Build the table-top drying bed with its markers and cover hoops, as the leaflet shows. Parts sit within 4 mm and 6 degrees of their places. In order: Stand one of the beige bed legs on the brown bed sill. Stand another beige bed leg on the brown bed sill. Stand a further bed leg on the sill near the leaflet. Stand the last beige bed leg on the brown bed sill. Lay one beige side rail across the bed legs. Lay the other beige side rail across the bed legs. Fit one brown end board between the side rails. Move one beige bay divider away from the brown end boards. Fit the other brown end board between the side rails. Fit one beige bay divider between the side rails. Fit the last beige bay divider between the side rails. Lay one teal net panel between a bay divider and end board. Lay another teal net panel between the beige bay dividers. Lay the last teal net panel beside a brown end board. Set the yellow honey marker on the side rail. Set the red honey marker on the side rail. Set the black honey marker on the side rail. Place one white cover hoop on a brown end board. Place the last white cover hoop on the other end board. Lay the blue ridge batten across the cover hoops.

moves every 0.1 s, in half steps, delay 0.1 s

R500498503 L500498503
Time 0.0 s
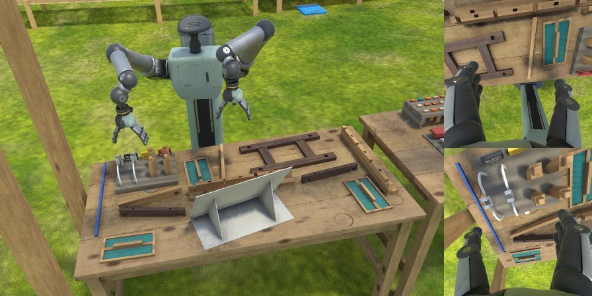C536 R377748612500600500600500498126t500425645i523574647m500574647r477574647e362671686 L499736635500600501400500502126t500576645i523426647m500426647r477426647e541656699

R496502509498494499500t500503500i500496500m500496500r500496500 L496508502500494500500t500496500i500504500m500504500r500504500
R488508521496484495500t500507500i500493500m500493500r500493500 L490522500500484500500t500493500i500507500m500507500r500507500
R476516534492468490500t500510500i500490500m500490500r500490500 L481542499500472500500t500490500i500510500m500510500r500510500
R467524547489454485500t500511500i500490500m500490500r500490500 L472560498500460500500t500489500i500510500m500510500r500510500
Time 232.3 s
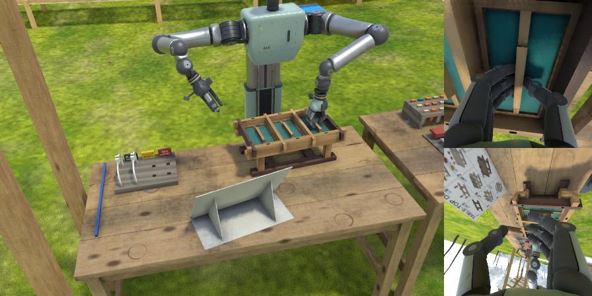C536 R480719628555581481490529595034t500473645i523525647m500525647r477525647e413671710 L604772667492600498597508524011t500517644i523488647m500488647r477488647e672665687

Lt500500499i500499500r500499500
R500498503t500502500i500499500m500498500r500498500 L500496503t500504500i500496500m500496500r500496500
R488506506500500503500r500499500 L500482503t500504500m500496499
R472518512501500506500t500509498i500496499m500495499r500496499 L502462504t500501500i500499500m500499500r500499500
R450532519503500510500t500502500i500498500m500498500r500498500 L508450503499504502500t500504501i500495500m500495500r500495500
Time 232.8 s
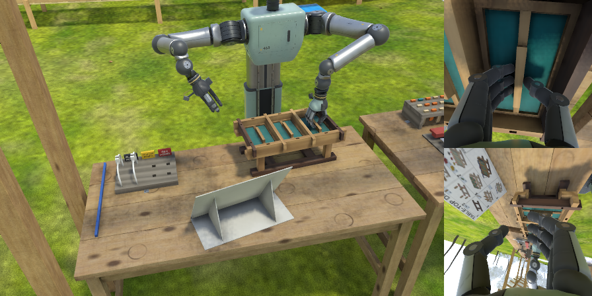C536 R479720628554582481490529595032t500474645i523525647m500524647r477524647e413671710 L604771667492600498597508524017t500519644i523485647m500485647r477485647e673665687

R431546522504500512500t500506498i500497499m500496499r500497499 L517444504498510503500t500507501i500492500m500492500r500492500
R416556526505500513500t500498500i500499500m500501500r500500501 L545440502491528506500t500508501i500491500m500491500r500491500
R410562527506502516500m500501500e494496523 L578442504484548508500t500505500
R409564529506502519500t500497501e495484521 L601440505478562511500t500502500
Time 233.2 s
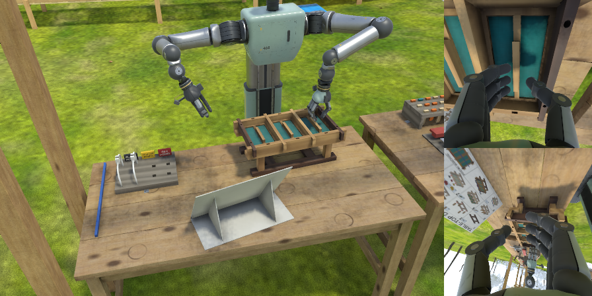C536 R464730632548586483488525596024t500479644i523522646m500521646r477522646e413674715 L608759667489599495599511513029t500524645i523478647m500478647r477478647e680658695

R406566532506500519500e494478515 L611436505471568509500
R406562529505500518500e496482512 L613434506468570507500
R403564527506502519500e498486506 L611434505468570504500
R401568526506502519500 L611434502464570502500
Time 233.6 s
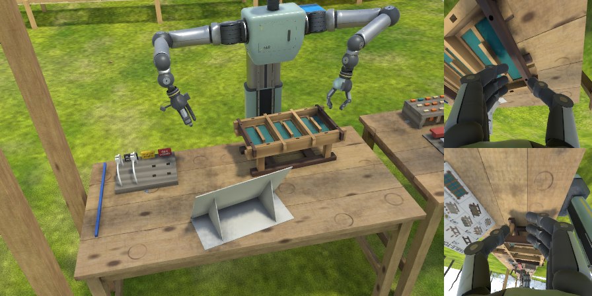C536 R443744638536592487485519597028t500476645i523522646m500522646r477522647e412670720 L631745667478596483592515463034t500527645i523475647m500475647r477475647e698657729

R403568527506500519500 L611434502461570500500
R406564526505500518500 L611436502461566497500
R403566527506502519500 L613436503457564494500
R403566527506502519500 L600442504460556494500
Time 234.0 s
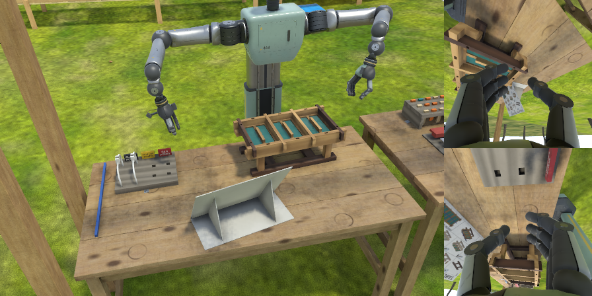C536 R421759644524597492484513598028t500476645i523522646m500522646r477522647e412669720 L655731666466589471562499421034t500527645i523475647m500475647r477475647e701666758

R403566527505500518500 L584450503466548493500
R404566528505500518500 L560464501475534494500
R406564526505502518500 L536478501483520496500
R417556524506502516500 L516490502492510497500
